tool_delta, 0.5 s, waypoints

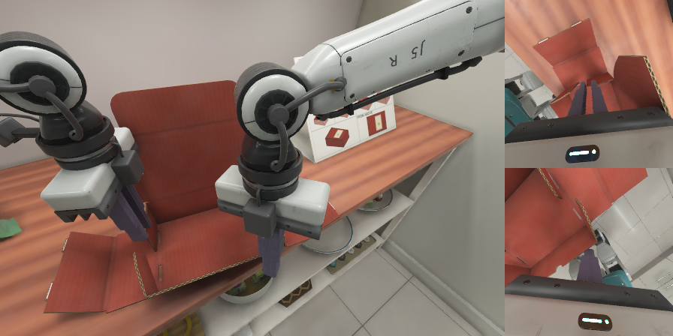R 31 331 154, 6 99 -12, 91 -11 -40, 0. L -196 314 211, 0 100 4, -10 -4 99, 13. Base. Camera 394, 0 64 77, 100 0 0

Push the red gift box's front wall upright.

R521475495501499500500 L499489514505500501514 B500500500
